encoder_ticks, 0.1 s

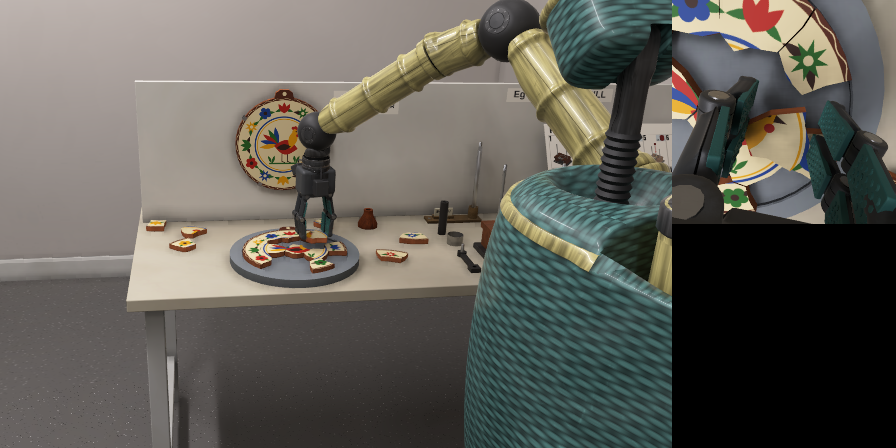R joints 129 5 25 82 -28 -54 43, 860 -67 64, 0 0 -100, -24 -97 0, 51. Torso joints 487. Base. Camera -505 822 711, 76 -53 -36, -56 -83 4
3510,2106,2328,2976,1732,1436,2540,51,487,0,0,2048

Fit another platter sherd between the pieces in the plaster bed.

3510,2096,2320,2977,1744,1444,2576,45,486,0,0,2048
